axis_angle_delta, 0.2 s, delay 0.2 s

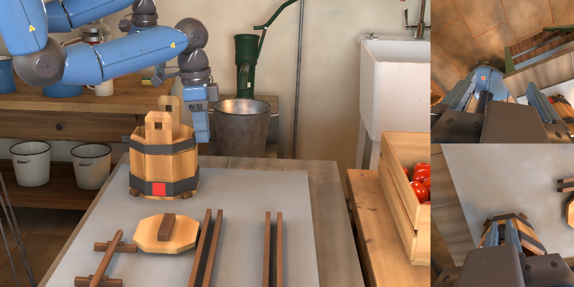R 513 -227 138, 10 -6 -99, -56 -83 -1, 14. L 544 157 203, 0 0 -100, 34 -94 0, 94. Base. Camera -122 -1425 603, 46 82 -34, 88 -48 1

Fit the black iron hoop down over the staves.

right position: 0.5 0.5 -1.5; rotation: -0.17 -0.27 0.95 4.8; gripper: 0.0
left position: 0.0 0.0 0.0
